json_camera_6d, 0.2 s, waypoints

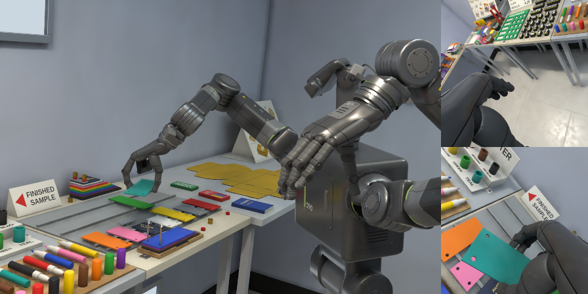R -212 106 1489, -10 98 19, -98 -13 15, 53, tips 15 12 124, 24 80 125, 6 81 125, -10 42 56, -22 42 51. L 149 62 820, -10 98 19, 95 3 32, 96, tips 15 12 123, 21 -106 124, 4 -106 125, -13 -107 122, -28 -104 102. Base. Camera 556, 10 -98 -19
{"right": {"position": [-0.212, 0.106, 1.489], "rotation": [-0.167, 0.172, -0.971, -0.981, -0.131, 0.146], "gripper": 0.053, "thumb": [0.015, 0.012, 0.124], "index": [0.024, 0.080, 0.125], "middle": [0.006, 0.081, 0.125], "ring": [-0.010, 0.042, 0.056], "little": [-0.022, 0.042, 0.051]}, "left": {"position": [0.149, 0.062, 0.820], "rotation": [-0.309, -0.213, 0.927, 0.946, 0.030, 0.322], "gripper": 0.096, "thumb": [0.015, 0.012, 0.123], "index": [0.021, -0.106, 0.124], "middle": [0.004, -0.106, 0.125], "ring": [-0.013, -0.107, 0.122], "little": [-0.028, -0.104, 0.102]}, "base": [0.000, 0.000, 0.000]}

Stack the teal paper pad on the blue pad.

{"right": {"position": [-0.175, 0.126, 1.477], "rotation": [-0.335, 0.148, -0.930, -0.937, -0.159, 0.312], "gripper": 0.038, "thumb": [0.016, 0.026, 0.123], "index": [0.024, 0.074, 0.125], "middle": [0.006, 0.074, 0.123], "ring": [-0.011, 0.042, 0.056], "little": [-0.021, 0.042, 0.051]}, "left": {"position": [0.149, 0.062, 0.820], "rotation": [-0.309, -0.213, 0.927, 0.946, 0.031, 0.322], "gripper": 0.096, "thumb": [0.015, 0.012, 0.123], "index": [0.021, -0.106, 0.124], "middle": [0.004, -0.106, 0.125], "ring": [-0.013, -0.107, 0.122], "little": [-0.028, -0.104, 0.102]}, "base": [0.000, 0.000, 0.000]}
